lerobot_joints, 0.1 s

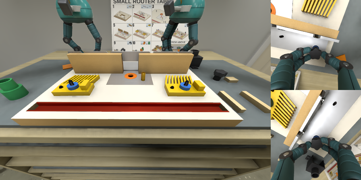R joints 92 53 -64 94 -96 92 -155, 525 -142 85, 1 0 -100, 80 59 1, 24, tips 0 -20 145, 12 20 146, -12 22 146. L joints 98 58 -74 94 -89 86 157, 530 170 85, 0 0 -100, -17 99 0, 25, tips 0 22 145, 12 -21 146, -12 -19 146. Torso joints 431. Base. Head 0 38. Camera 189 0 179, 79 0 -62, 0 -100 0
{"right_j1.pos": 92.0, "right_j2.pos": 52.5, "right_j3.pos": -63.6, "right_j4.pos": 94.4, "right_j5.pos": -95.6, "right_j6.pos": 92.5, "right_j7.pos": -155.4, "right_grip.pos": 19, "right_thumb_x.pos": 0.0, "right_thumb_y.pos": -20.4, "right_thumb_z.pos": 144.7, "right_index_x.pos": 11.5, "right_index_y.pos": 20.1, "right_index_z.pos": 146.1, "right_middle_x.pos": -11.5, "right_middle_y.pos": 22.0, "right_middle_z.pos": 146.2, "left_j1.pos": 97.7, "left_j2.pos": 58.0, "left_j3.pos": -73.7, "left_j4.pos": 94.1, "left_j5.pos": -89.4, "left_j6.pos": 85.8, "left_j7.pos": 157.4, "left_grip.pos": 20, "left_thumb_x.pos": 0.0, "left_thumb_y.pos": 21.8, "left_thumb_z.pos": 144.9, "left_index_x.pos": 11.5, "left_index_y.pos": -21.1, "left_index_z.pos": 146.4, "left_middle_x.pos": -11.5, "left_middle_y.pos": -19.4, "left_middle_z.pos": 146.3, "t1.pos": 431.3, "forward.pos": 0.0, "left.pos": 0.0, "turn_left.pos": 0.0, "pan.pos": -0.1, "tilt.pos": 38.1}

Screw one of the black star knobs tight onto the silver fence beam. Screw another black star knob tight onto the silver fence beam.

{"right_j1.pos": 91.4, "right_j2.pos": 52.2, "right_j3.pos": -62.7, "right_j4.pos": 94.3, "right_j5.pos": -96.1, "right_j6.pos": 93.1, "right_j7.pos": -128.9, "right_grip.pos": 8, "right_thumb_x.pos": 0.0, "right_thumb_y.pos": -3.7, "right_thumb_z.pos": 138.0, "right_index_x.pos": 11.5, "right_index_y.pos": 7.0, "right_index_z.pos": 141.8, "right_middle_x.pos": -11.5, "right_middle_y.pos": 6.9, "right_middle_z.pos": 141.4, "left_j1.pos": 98.4, "left_j2.pos": 58.2, "left_j3.pos": -74.7, "left_j4.pos": 94.1, "left_j5.pos": -88.9, "left_j6.pos": 85.1, "left_j7.pos": 130.9, "left_grip.pos": 8, "left_thumb_x.pos": 0.0, "left_thumb_y.pos": 3.6, "left_thumb_z.pos": 138.1, "left_index_x.pos": 11.5, "left_index_y.pos": -7.0, "left_index_z.pos": 141.7, "left_middle_x.pos": -11.5, "left_middle_y.pos": -6.0, "left_middle_z.pos": 141.6, "t1.pos": 431.2, "forward.pos": -0.1, "left.pos": 0.0, "turn_left.pos": 0.0, "pan.pos": -0.1, "tilt.pos": 38.0}
